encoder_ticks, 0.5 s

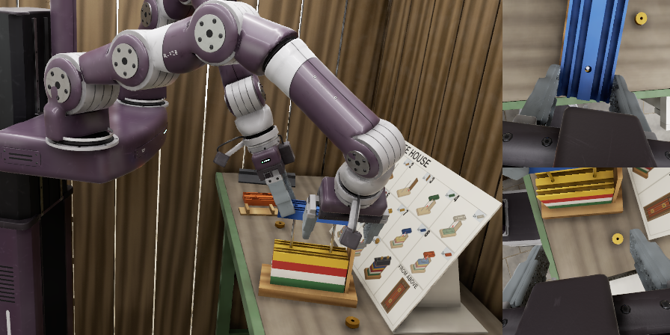R joints 24 67 -11 67 -149 -78 47, 543 -286 202, -6 58 -81, 99 11 0, 94. L joints -49 43 7 94 -49 27 92, 455 -142 185, 45 0 -89, 1 -100 0, 57. Torso joints 815. Base. Camera 440 -1078 555, -6 95 -31, 99 10 9
2326,2815,1924,2816,351,1164,2578,94,1496,2534,2125,3115,1486,2353,3091,57,815,0,0,2048

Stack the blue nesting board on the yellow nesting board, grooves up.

2325,2814,1924,2817,351,1165,2578,94,1496,2605,2199,3049,1343,2309,3248,48,815,0,0,2048
